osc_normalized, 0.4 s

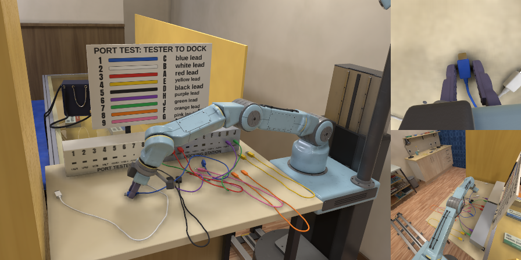R 845 84 15, 41 -12 -90, -27 -96 1, 25. Base. Camera 1057 973 599, -39 -84 -38, -91 41 5

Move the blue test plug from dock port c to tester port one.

[0.000, 0.000, 0.000, 0.000, 0.000, 0.000, 1.00, 0.000, 0.000, 0.000]
